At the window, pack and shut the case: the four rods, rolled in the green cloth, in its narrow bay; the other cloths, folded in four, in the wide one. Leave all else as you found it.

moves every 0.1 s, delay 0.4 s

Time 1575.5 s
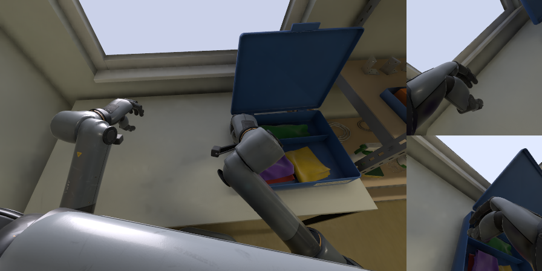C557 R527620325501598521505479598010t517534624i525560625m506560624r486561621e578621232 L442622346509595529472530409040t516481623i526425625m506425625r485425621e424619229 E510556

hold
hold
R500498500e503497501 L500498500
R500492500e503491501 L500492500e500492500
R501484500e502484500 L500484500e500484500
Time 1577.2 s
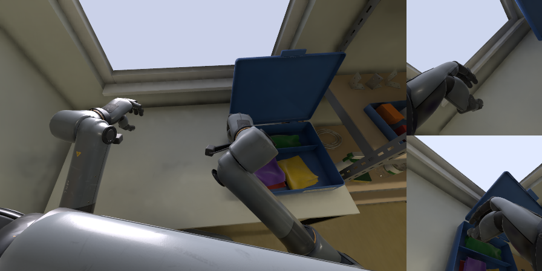C557 R525620326501598520506480598010t517534624i525560625m506560624r486561621e576623234 L442622346509595529472530409040t516481623i526425625m506425625r485425621e424620229 E510556

B499500501
B492500507
B478500520
R499499497501500500500 B463499534
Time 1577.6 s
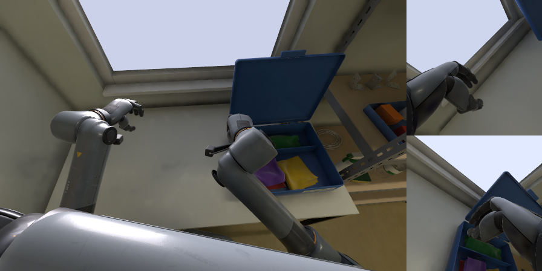C557 R525620325501598520506480598010t517534624i525560625m506560624r486561621e576622234 L442622346509595529472530409040t516481623i526425625m506425625r485425621e424619229 E510556

R497497494 L497497493 B452498546
B446497551
B443497552
B446498547
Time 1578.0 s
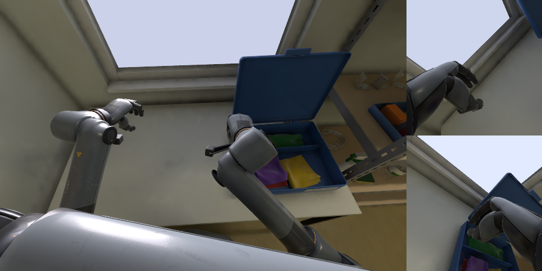C557 R525620325501598520506480598010t517534624i525560625m506560624r486561621e576621233 L441623345509596528472530409040t516481623i526425625m506425625r485425621e424619230 E510556

B454498539
B467499529
L501501503 B482500515
R502502504 L502502505
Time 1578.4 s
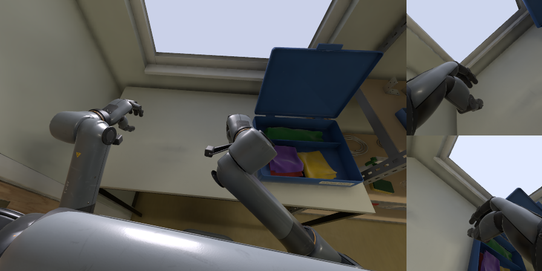C557 R525620326501598521506479598010t517534624i525560625m506560624r486561621e578622236 L442622346509595529472531409040t516481623i526425625m506425625r485425621e425619234 E510556

hold
hold
hold
hold
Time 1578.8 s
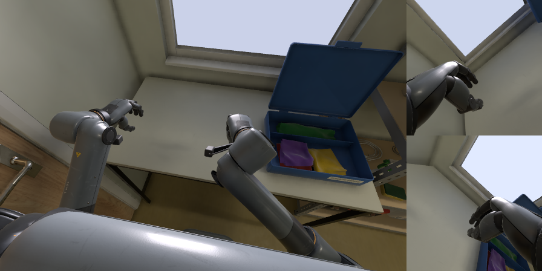C556 R525619326501598521506479598010t517534624i525560625m506560624r486561621e577622236 L442622346509595530472531409040t516481623i526425625m506425625r485425621e425619231 E510556

hold
hold
hold
hold
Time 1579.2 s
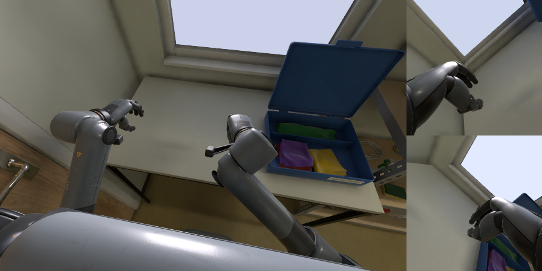C557 R525620325501598521506479598010t517534624i525560625m506560624r486561621e576622234 L442622346509595529472530409040t516481623i526425625m506425625r485425621e424619229 E510556

hold
E492495
E468483
E435467
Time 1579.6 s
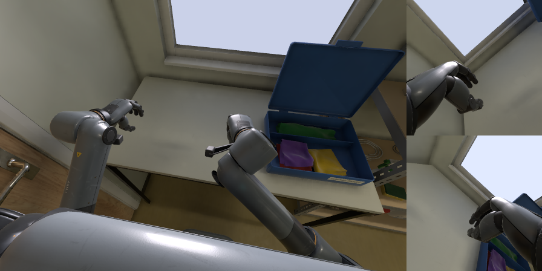C557 R525620325501598521506479598010t517534624i525560625m506560624r486561621e576622233 L442622346509595529472530409040t516481623i526425625m506425625r485425621e424619229 E510556

E407454
E396449
E407454
E436468
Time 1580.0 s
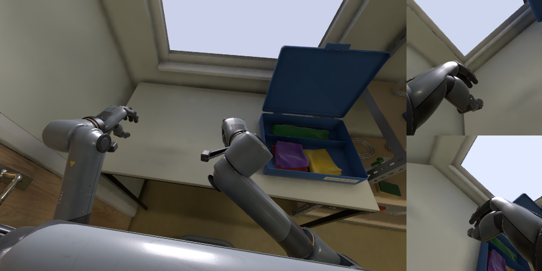C554 R518621326500598521499479598010t517534624i525560625m506560624r486561621e576622239 L434623341507595530479530407040t516481623i526425625m506425625r485425621e424620223 E506554

hold
hold
hold
hold
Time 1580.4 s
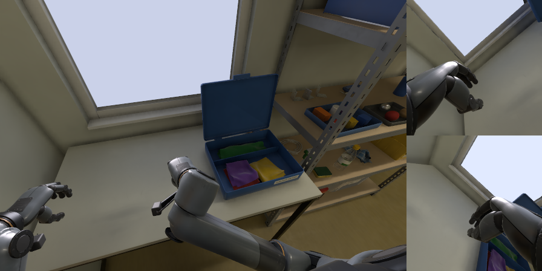C543 R478625323491598519460479589010t517534624i525560625m506560624r486561621e566627266 L395627302494595530518530406040t516481623i526425625m506425625r485425621e433624191 E482542

hold
hold
R503496504t500498500i500501500m500502500r500501500
R507492509t500493500i501507500m500507500r499506500
R512487515500501500500t500489500i501510500m500511500r499509500
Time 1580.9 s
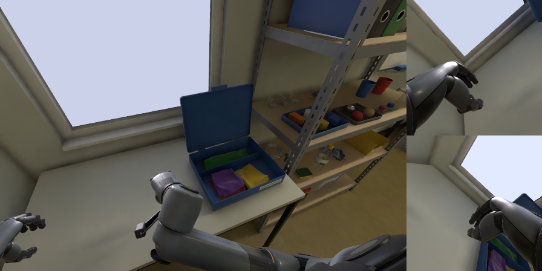C541 R471626320490598518453479586010t517534624i525560625m506560624r486561621e563628270 L389628293492595529525530408040t516481623i526425625m506425625r485425621e437625185 E478540

R516483520i501509500r499509500
R519479525499501499500
R521476528499502499500
R521476530
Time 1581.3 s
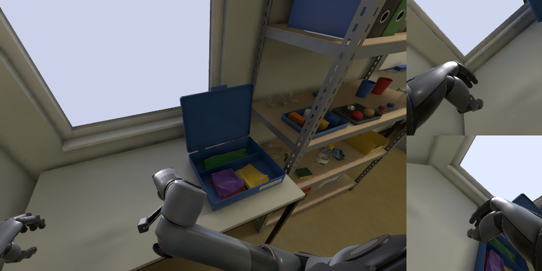C541 R473624323490598518453479586017t517530624i525564625m506564624r486564621e563627271 L389628293492595529525530408040t516481623i526425625m506425625r485425621e437625185 E478540

R521476531499501500500
R521477531499502500500
R521478532499502499500
R520478532
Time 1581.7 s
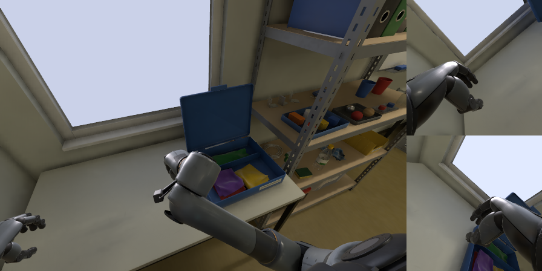C541 R481615334491598517455480587031t517523624i526571625m506571624r485571621e563626276 L389628293492595529525531408040t516481623i526425625m506425625r485425621e437625185 E478540

R520478533499502499500
R520478533
R519479534500502500500
R519480534499502500500
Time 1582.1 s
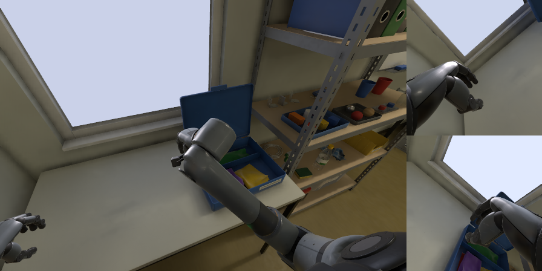C541 R490605348492598516456482588031t517523624i526571625m506571624r485571621e561623284 L389628293492595529525531408040t516481623i526425625m506425625r485425621e437625185 E478540

R520480534
R519479533499501499500
R519479533499502499500
R519479533499502499500
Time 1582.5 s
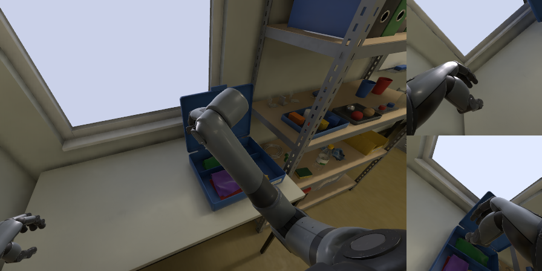C541 R498596362493599514458484589031t517523624i526571625m506571624r485571621e559618294 L389628293492595529525531408040t516481623i526425625m506425625r485425621e437625185 E478540

R519479534
R519480535499501500500
R518482536499502500500
R516484537499502499500
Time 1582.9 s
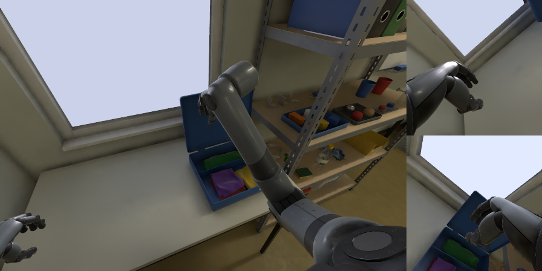C541 R507587377495599512460487591031t517523624i526571625m506571624r485571621e558610304 L389628293492595529525531408040t516481623i526425625m506425625r485425621e437625185 E478540

R514486538499501499500
R512490540499501499500
R509494542
R504498543500502500500
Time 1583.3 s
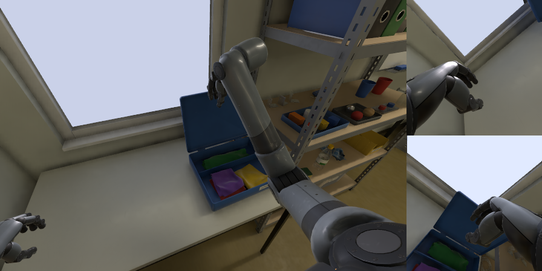C541 R515579392495599510461489592031t517523624i526571625m506571624r485571621e558600313 L389628293492595529525531408040t516481623i526425625m506425625r485425621e436625185 E478540

R500500543
R498501539500501499500
R496502533
R496502525
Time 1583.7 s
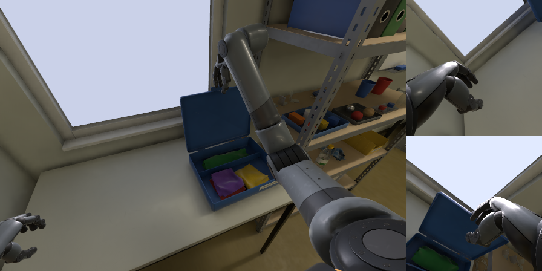C541 R519575410497600507462492592031t517523624i526571625m506571624r485571621e556588321 L389628293492595529525531408040t516481623i526425625m506425625r485425621e437625185 E478540

R497502517
R498501509
hold
hold
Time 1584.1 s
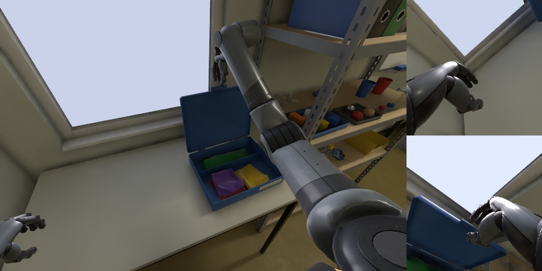C541 R519576426497600506464494593032t517523624i526571625m506571624r485571621e551574326 L389628293492595529525531408040t516481623i526425625m506425625r485425621e437625185 E478540

hold
R500502501500500500500
R500504502499500500500
R499506502498499500500
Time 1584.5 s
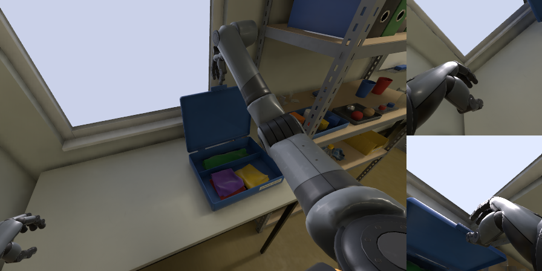C541 R518576429498600507464493593032t517523624i526571625m506571624r485571621e548570328 L389628293492595529525530408040t516481623i526425625m506425625r485425621e437625185 E478540

R499507502498499499500
R499509502
R500510502499499500500
R501511501
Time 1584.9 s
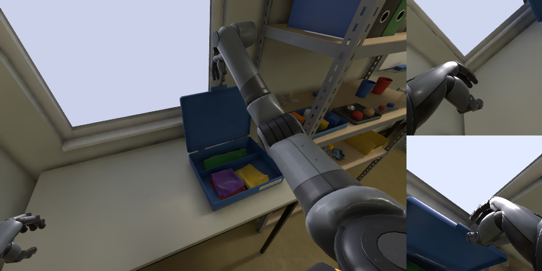C541 R518577430498600506464494593032t517523624i526571625m506571624r485571621e548570328 L389628293492595529525530408040t516481623i526425625m506425625r485425621e437625185 E478540

R501510500500500500500
R501510499
R501508498
R501506498
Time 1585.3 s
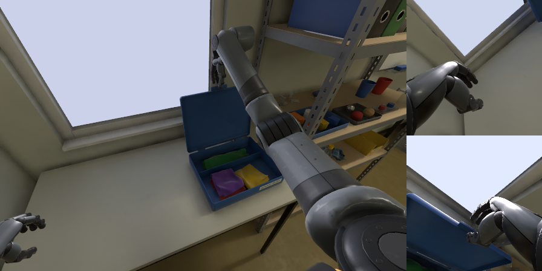C541 R518581431498600503462496592032t517523624i526571625m506571624r485571621e547569328 L389628293492595529525530408040t516481623i526425625m506425625r485425621e437625185 E478540

R500504499
R500502500
hold
hold
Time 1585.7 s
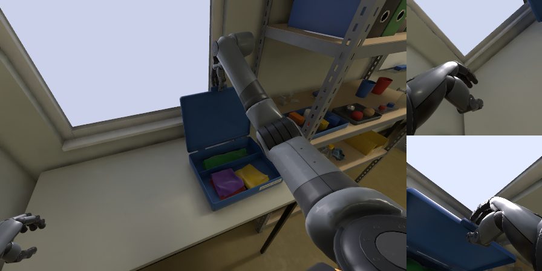C541 R518585430498600504462496593032t517523624i526571625m506571624r485571621e548572327 L389628293492595529525530408040t516481623i526425625m506425625r485425621e437625185 E478540

hold
Rt500506500i500495500m500496500r501494500
hold
Rt500506500i500495500m500496500r501494500
Rt500505500i500495500m500496500r501494500
Rt500505500i500495500m500496500r501494500
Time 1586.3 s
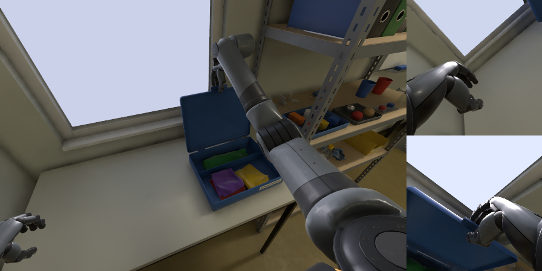C541 R518586430498600504462496593032t517523624i526571625m506571624r485571621e548573327 L389628293492595529525530408040t516481623i526425625m506425625r485425621e437625185 E478540

Rt500505500i500495500m500496500r501494500
Rt500505500i499495500m500496500r501494499
R500500499t500505500i499495500m500496500r500499499
Rt500505500i499494500m500496501
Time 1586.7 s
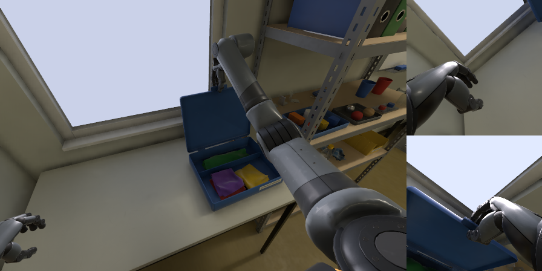C541 R518586430498600504462496593020t517529624i525565625m506566624r486564621e548573327 L389628293492595529525530408040t516481623i526425625m506425625r485425621e437625185 E478540

Rt500500499i499494499m500496500
Rt500504498i500498499m500499499r500499500
Rt501508497i500497498m500499498
Rt501513496i500496498r500499500
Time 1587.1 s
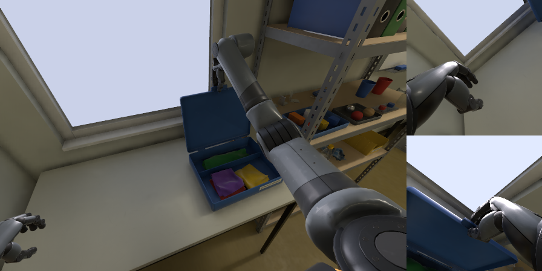C541 R518586430498600504462496592009t517534624i525559625m506561624r486559621e548573327 L389628293492595529525530408040t516481623i526425625m506425625r485425621e437625185 E478540

Ri500494498m500497499r500498499
hold
Rt502509498
Rm500496498
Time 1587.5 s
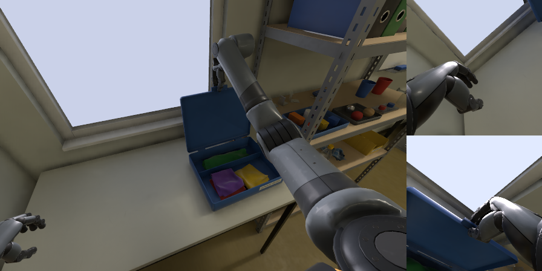C541 R518586430498600504462496593007t516535624i524557625m506560625r486560621e548573327 L389628293492595529525530408040t516481623i526425625m506425625r485425621e437625185 E478540

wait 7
R502499497501500500500
R504498493502500500500
R506498488504500501500
R508497484505500502500
R510497480505500502500
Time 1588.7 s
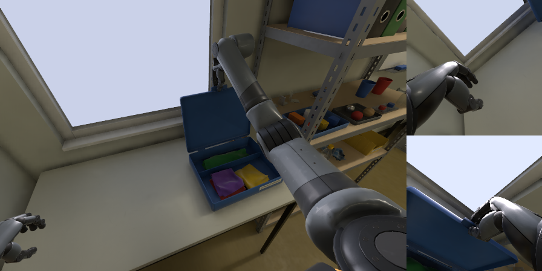C541 R518586430498600503462496592005t517537623i524558625m506561625r486559621e548573327 L389628293492595529525530408040t516481623i526425625m506425625r485425621e437625185 E478540

R511498477506500502500
R511499476507500503500
R511500476507500503500
R512501476506501503500
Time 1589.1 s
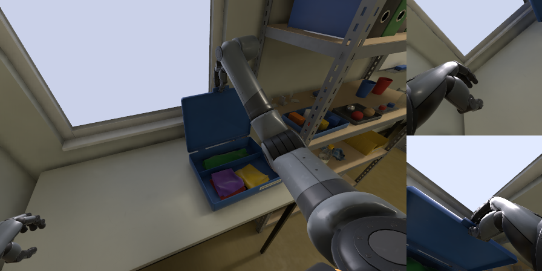C541 R520585425497600509462491592006t517537624i524558625m506561625r486559621e553581324 L389628293492595529525530408040t516481623i526425625m506425625r485425621e437625185 E478540

R511501477506501503500
R510502477506500502500
R510503477506500502500
R511504477506500503500
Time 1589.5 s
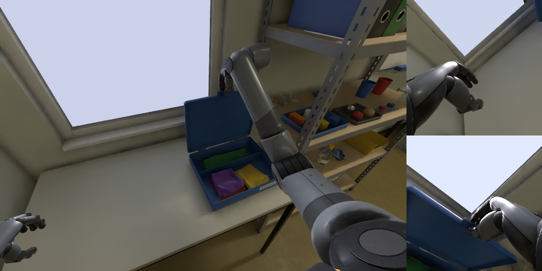C541 R524585417493598518462481591006t517537624i524557625m506561624r486559621e561594317 L389628293492595529525530408040t516481623i526425625m506425625r485425621e437625185 E478540

R511505477506500503500
R511506477507500503500
R510507477507500503500
R510508477506500502500
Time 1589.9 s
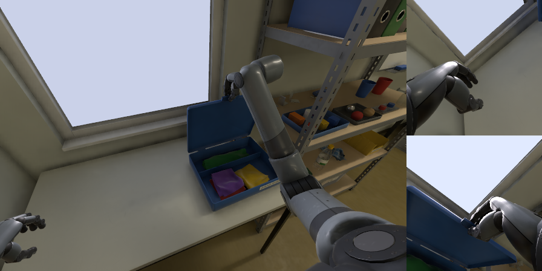C541 R528585405489595528464470588006t517536624i524557625m506561624r486559620e566605307 L389628293492595529525530408040t516481623i526425625m506425625r485425621e437625185 E478540

R510509478506500502500
R510510478506500503500
R510511478506500503500
R510512479506500503500
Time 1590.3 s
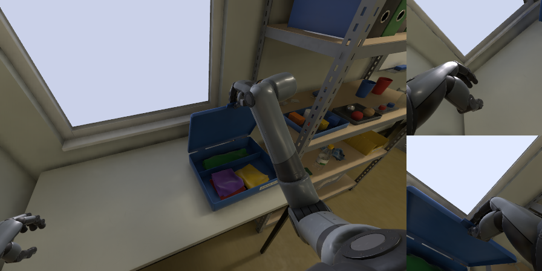C541 R533588396484591538465459584006t517536624i524557625m506561624r486558620e570614295 L389628293492595529525530408040t516481623i526425625m506425625r485425621e437625185 E478540

R509513479506500502500
R509514480506500502500
R509515480506500503500t500511496
R509516481506500503500
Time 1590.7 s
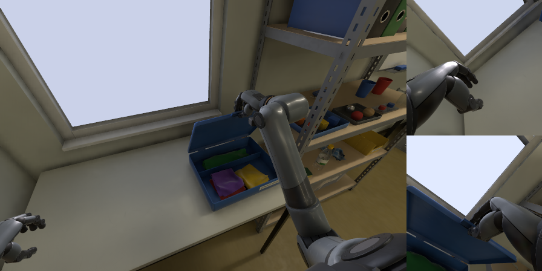C541 R537592386481586547467449580006t517536624i524557625m506561624r486558620e573622281 L389628293492595529525530408040t516481623i526425625m506425625r485425621e437625185 E478540

R508516481506500503500
R508517482506500502500
R508518483506500502500
R508518483506500503500e511493461
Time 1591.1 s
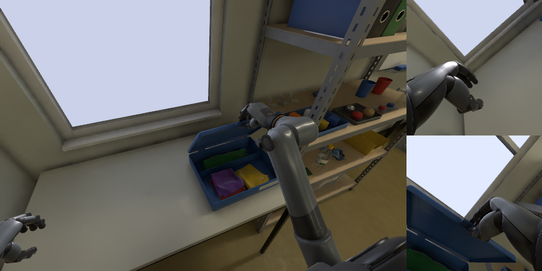C541 R540597378477580556469440574007t517536624i524557625m506561624r486558620e573627264 L389628293492595529525530408040t516481623i526425625m506425625r485425621e437625185 E478540

R508519484506500503500e519488462
R507520484506500502500e517487465
R507521484506500502500e513487468
R507521485507499503500e514486472
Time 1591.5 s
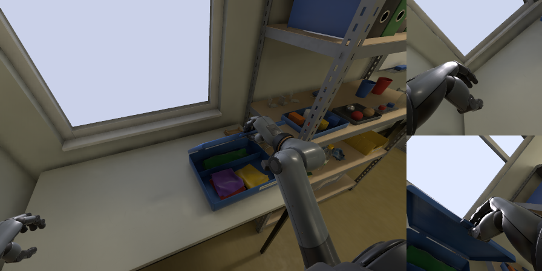C541 R543604370474573564472431567007t517535624i524557625m506561624r486558620e572627246 L389628293492595529525530408040t516481623i526425625m506425625r485425621e437625185 E478540

R506521486507499503500e518483476
R506522487506500502500e522481481
R506522488506500502500
R506523488506500502500
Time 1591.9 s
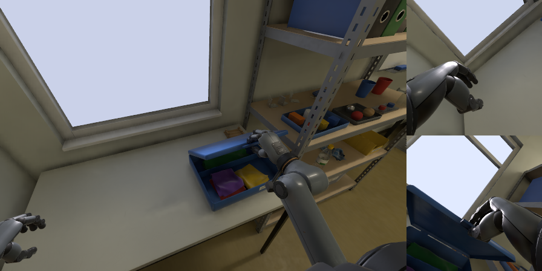C541 R546611363472565571476424560007t517535624i524557625m506561624r486558620e579622231 L389628293492595529525530408040t516481623i526425625m506425625r485425621e436625185 E478540

R505523489506500503500
R505524490506500503500
R505524491506500502500
R504525492506500502500
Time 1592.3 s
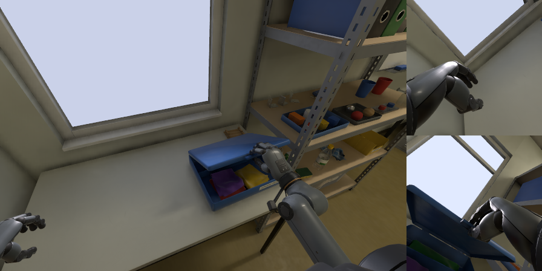C541 R549620357469555577479417551007t517535624i524557625m506560624r486558620e588614222 L389628293492595529525530408040t516481623i526425625m506425625r485425621e437625185 E478540

R504525493506499502500e513494512
R503525493506499502500e509498514
R503525494506500503500e503503513
R502525495506500503500
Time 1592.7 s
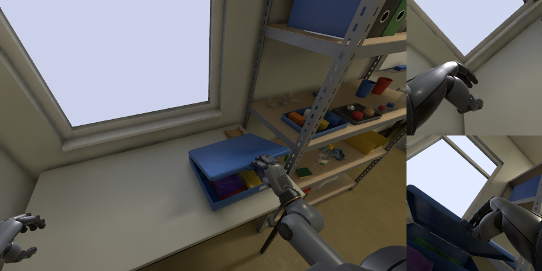C541 R551630352467546583483411542008t517535624i524557625m506560624r486558620e598607222 L389628293492595529525530408040t516481623i526425625m506425625r485425621e437625185 E478540

R502525496506500502500
R502523497505500502500
R501520498505500501500
R500515499503500501500
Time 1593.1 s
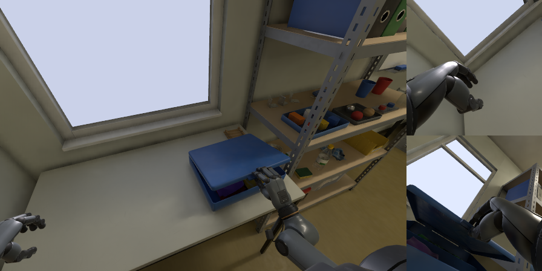C541 R552639349465537586486407534008t516534624i524557625m506560624r486558620e601606227 L389628293492595529525530408040t516481623i526425625m506425625r485425621e436625185 E478540

R500510500502500501500
R500505501
hold
hold
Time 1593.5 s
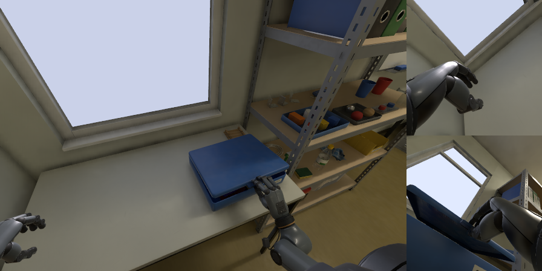C541 R553650347464526589490403524008t516534624i524557625m506560624r486558620e599610232 L389628293492595529525530408040t516481623i526425625m506425625r485425621e437625185 E478540

hold
R500501501
R500502501
R500503501
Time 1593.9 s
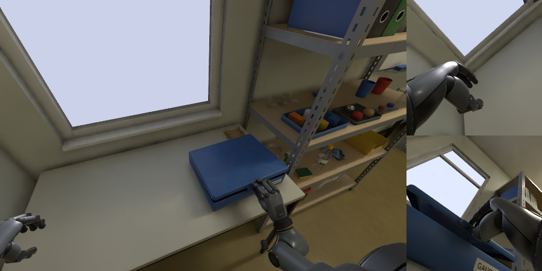C541 R553652347463523590491403522008t516534624i524557625m506560624r486558620e598612234 L389628293492595529525531408040t516481623i526425625m506425625r485425621e437625185 E478540

R500503501500500500500
R500504501501500500500
R500504501
R500504502
R500505502500500500500
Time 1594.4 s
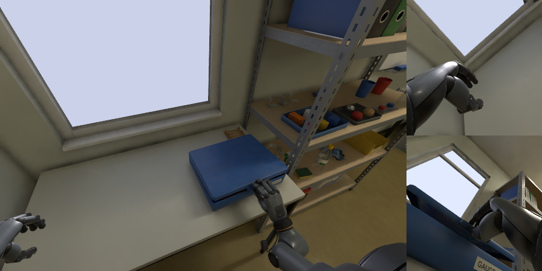C541 R553653347463523590491403521008t516534624i524557625m506560624r486558620e598612235 L389628293492595529525531408040t516481623i526425625m506425625r485425621e437625185 E478540

R499505502501500500500
R499505502
R499504502
R499504502500500500500t502514496i500496499m500498500
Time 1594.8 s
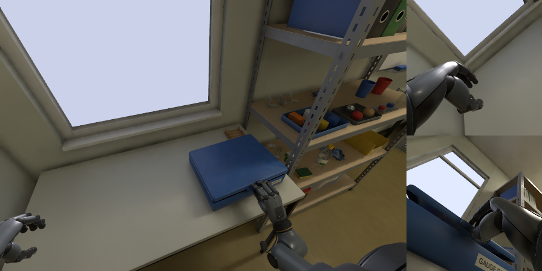C541 R553655347463522590492402520008t516533624i524557625m506560624r486558620e597613236 L389628293492595529525531408040t516481623i526425625m506425625r485425621e437625185 E478540

R499504502501500500500
R499505502
R500500501
Rt501514496i500494498
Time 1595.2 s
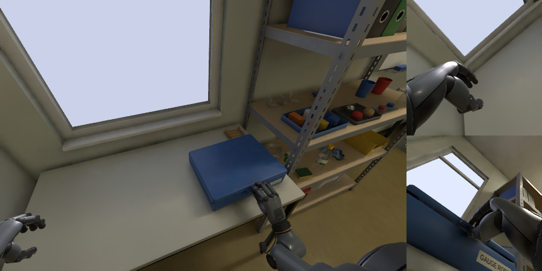C541 R553657347463520591492402519008t516533624i524557624m506560624r486558620e596614237 L389628293492595529525531408040t516481623i526425625m506425625r485425621e436625185 E478540

hold
hold
hold
hold
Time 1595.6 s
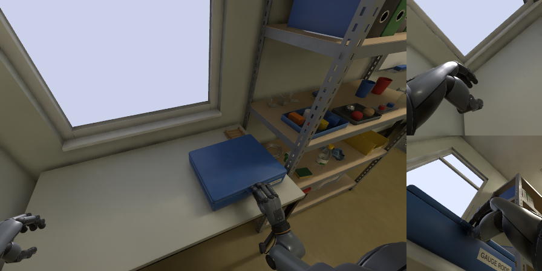C541 R553657346462519591493402517008t517534624i524557625m506560625r486558620e595615238 L389628293492595529525531408040t516481623i526425625m506425625r485425621e436625185 E478540

hold
R499500501500500500500
hold
R500501500
R500502500500500500500
R500503499
R500503499
R500503499500500499500
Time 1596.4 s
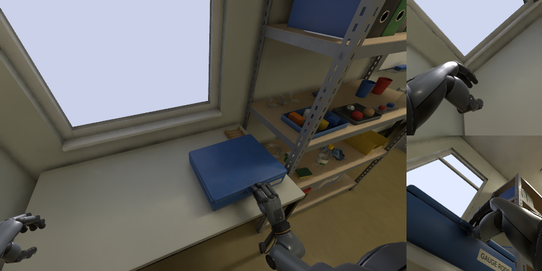C541 R553657346462518591493402517008t517534624i524557625m506560625r486558620e595615238 L389628293492595529525531408040t516481623i526425625m506425625r485425621e436625185 E478540

R500504499
R500505500
R500505500
R500500500500500500500
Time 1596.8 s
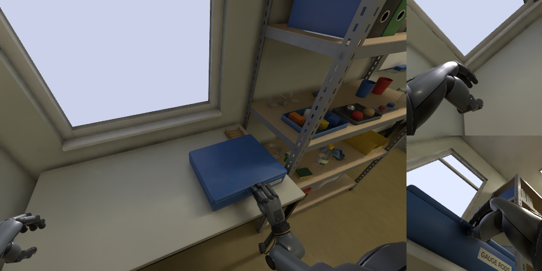C541 R553658346462517591494402516008t517534624i524558625m506561625r486558620e595615239 L389628293492595529525530408040t516481623i526425625m506425625r485425621e437625185 E478540

R500499500499500500500
hold
hold
hold
